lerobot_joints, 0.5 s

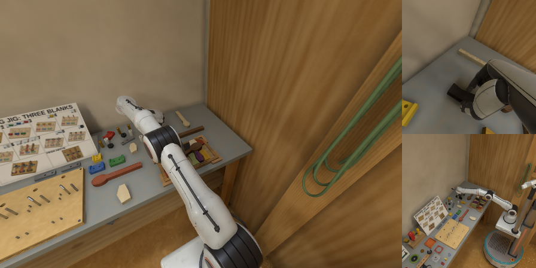R joints -9 61 42 -65 87 84, 874 -10 17, 21 1 -98, 7 -100 0, 14, tips 22 42 176, 22 93 177, 9 62 91, -14 59 81, -31 59 73. Torso joints 469. Base. Camera 17 116 672, 66 -36 -66, -48 -88 0
{"j1.pos": -9.2, "j2.pos": 61.3, "j3.pos": 41.6, "j4.pos": -65.4, "j5.pos": 87.3, "j6.pos": 84.0, "grip.pos": 10, "thumb_x.pos": 21.5, "thumb_y.pos": 42.5, "thumb_z.pos": 176.4, "index_x.pos": 21.6, "index_y.pos": 92.7, "index_z.pos": 177.5, "middle_x.pos": 9.2, "middle_y.pos": 62.0, "middle_z.pos": 90.7, "ring_x.pos": -14.3, "ring_y.pos": 58.8, "ring_z.pos": 81.0, "little_x.pos": -30.7, "little_y.pos": 58.7, "little_z.pos": 73.2, "t1.pos": 469.0, "forward.pos": 0.0, "left.pos": 0.0, "turn_left.pos": 0.0}

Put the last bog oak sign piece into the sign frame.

{"j1.pos": -9.1, "j2.pos": 59.7, "j3.pos": 42.6, "j4.pos": -65.3, "j5.pos": 87.5, "j6.pos": 83.0, "grip.pos": 0, "thumb_x.pos": 22.4, "thumb_y.pos": 52.4, "thumb_z.pos": 173.8, "index_x.pos": 22.8, "index_y.pos": 83.3, "index_z.pos": 175.0, "middle_x.pos": 9.2, "middle_y.pos": 63.0, "middle_z.pos": 89.7, "ring_x.pos": -14.3, "ring_y.pos": 60.7, "ring_z.pos": 79.4, "little_x.pos": -30.1, "little_y.pos": 58.6, "little_z.pos": 73.1, "t1.pos": 469.1, "forward.pos": -0.1, "left.pos": -0.1, "turn_left.pos": 0.0}
